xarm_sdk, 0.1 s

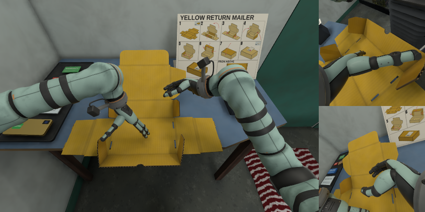R 559 -24 954, -9 92 -39, 91 -8 -41, 42, tips 13 12 104, 18 67 106, 3 66 105. L 472 128 851, -12 43 -89, 3 90 43, 81, tips 92 13 55, 23 -120 82, 4 -129 85. Base. Head 0 35. Camera 196 0 1285, 67 0 -74, 0 -100 0
right.set_servo_cartesian([558.9, -24.4, 953.7, -133.4, -55.4, 43.7])
right.set_gripper_position(442)
right.move_thumb(12.9, 12.1, 103.9)
right.move_index(17.9, 66.8, 105.5)
right.move_middle(3.4, 66.4, 105.2)
left.set_servo_cartesian([471.6, 128.3, 851.0, 154.3, -7.1, -178.8])
left.set_gripper_position(850)
left.move_thumb(91.5, 12.9, 55.3)
left.move_index(23.0, -120.0, 81.6)
left.move_middle(3.6, -129.0, 85.3)
base.move(0.0, 0.0, 0.0)
head.move(0.1, 35.1)

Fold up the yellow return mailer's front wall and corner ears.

right.set_servo_cartesian([569.1, -27.5, 952.2, -120.8, -55.8, 27.8])
right.set_gripper_position(439)
right.move_thumb(12.8, 12.0, 103.9)
right.move_index(18.2, 66.9, 105.5)
right.move_middle(3.9, 65.8, 105.8)
left.set_servo_cartesian([471.7, 123.6, 836.7, 154.7, -6.8, -178.9])
left.move_thumb(91.5, 13.3, 55.2)
left.move_middle(3.7, -129.1, 85.2)
base.move(0.0, -0.1, 0.0)
